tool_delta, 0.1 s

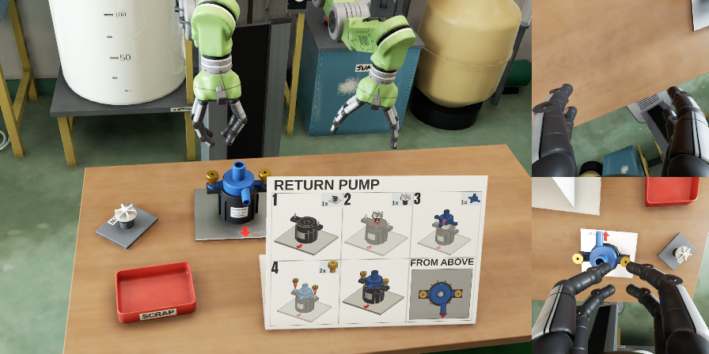R -61 749 990, 3 99 -15, -98 -1 -20, 20, tips 18 -20 146, 18 16 146, -18 16 146, -18 -16 146. L 286 847 1158, -10 99 -6, -96 -8 26, 126, tips 18 74 147, 18 -74 147, -18 -74 147, -18 74 147. Base. Camera 1833, 3 65 76, 100 -5 0

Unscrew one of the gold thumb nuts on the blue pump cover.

R481515515499498500494t500503500i500499500m500500501r500501500 L500500500500500500500
